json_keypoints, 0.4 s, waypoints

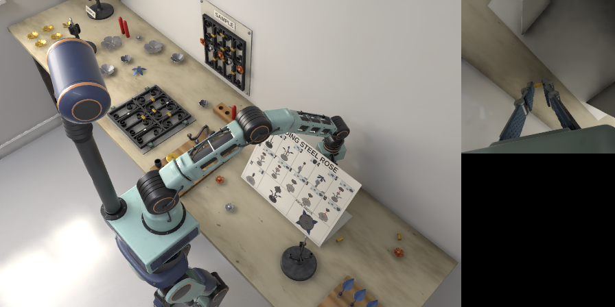R 643 -214 42, 0 0 -100, -86 50 0, 22. Base. Camera -289 -684 1468, 41 45 -80, 73 -68 0
{"arm": {"points": [643.0, -214.8, 162.1, 661.1, -224.8, 42.0, 624.7, -203.7, 42.2]}, "base": [0.0, 0.0, 0.000]}

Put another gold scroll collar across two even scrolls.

{"arm": {"points": [653.3, -97.7, 246.6, 662.9, -97.3, 126.6, 642.9, -96.1, 126.7]}, "base": [-0.1, 0.1, 0.000]}
